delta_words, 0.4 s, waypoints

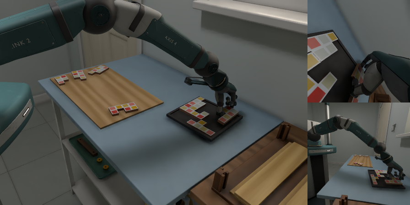R 274 490 751, 20 96 -20, 72 0 70, 27, tips 17 19 107, 16 77 108, 7 45 63. Base. Camera 518, 1 52 86, 100 -2 0

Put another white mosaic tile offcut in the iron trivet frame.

R right 1 down 3 near 2 tipaway 1 cw 1 close 15t500511497i502488496m500500501 B500500500
